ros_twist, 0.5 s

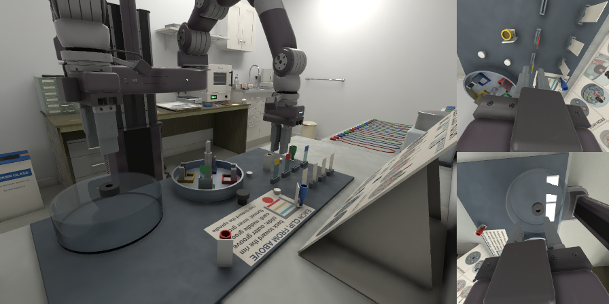R 384 -272 1002, 0 0 -100, -99 -10 0, 43. L 510 137 935, 0 0 -100, 100 -1 0, 18. Base. Camera 815 -388 1129, -65 68 -34, 72 70 3

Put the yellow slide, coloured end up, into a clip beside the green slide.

right_twist: {linear: {x: 0.000, y: 0.000, z: 0.000}, angular: {x: 0.00, y: 0.00, z: 0.00}}
right_gripper: {position: 0.043}
left_twist: {linear: {x: -0.002, y: -0.003, z: -0.027}, angular: {x: 0.00, y: -0.02, z: -0.01}}
left_gripper: {position: 0.018}
cmd_vel: {linear: {x: 0.000, y: 0.000}, angular: {z: 0.000}}
